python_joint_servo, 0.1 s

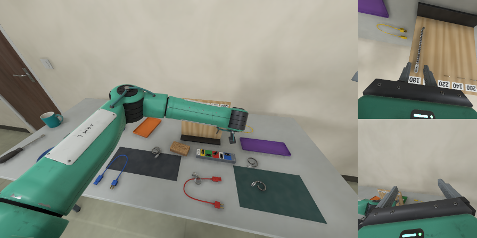R joints 30 57 34 139 -114 84 16, 449 -420 551, 99 14 -7, 15 -98 14, 110. L joints 94 -5 -102 83 -141 77 -85, 678 -183 235, 81 -7 -58, 9 100 0, 34. Torso joints 693. Base. Head 5 39. Camera 141 4 645, 77 7 -63, 9 -100 0
right.servo_j([0.529, 0.992, 0.598, 2.430, -1.988, 1.471, 0.284])
right.gripper.move(0.110)
left.servo_j([1.646, -0.085, -1.776, 1.453, -2.453, 1.340, -1.486])
left.gripper.move(0.034)
torso.move(0.693)
base.move(0.000, 0.000, 0.000)
head.move(0.087, 0.681)

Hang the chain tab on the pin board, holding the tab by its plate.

right.servo_j([0.527, 0.990, 0.600, 2.431, -1.988, 1.471, 0.283])
left.servo_j([1.658, -0.070, -1.753, 1.571, -2.454, 1.433, -1.438])
